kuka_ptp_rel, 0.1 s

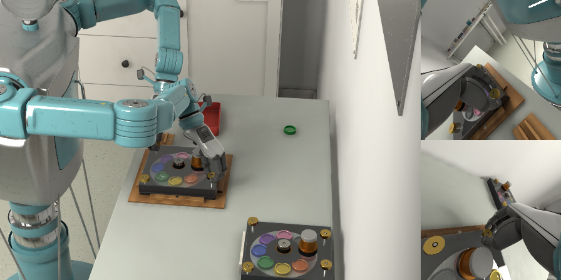R joints 99 6 -107 90 62 -98 132, 519 -48 59, 0 0 -100, 69 -72 0, 16, tips 16 31 124, 23 63 125, 6 62 124. L joints 101 45 -111 125 95 -38 -26, 352 80 59, 1 1 -100, 13 99 1, 26, tips 14 -26 124, 24 -68 125, 6 -67 125. Torso joints 267. Base. Camera 690 -1465 1150, -10 82 -57, 99 12 -1

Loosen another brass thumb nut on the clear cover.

R: PTP_REL {A1 0.95, A2 3.43, A3 -1.04, A4 4.55, A5 -3.69, A6 5.67, A7 -7.28}
R: GRIP(1.1)
L: PTP_REL {A1 -1.88, A2 -2.85, A3 2.70, A4 -4.58, A5 6.45, A6 -7.14, A7 -13.01}
L: GRIP(27.6)
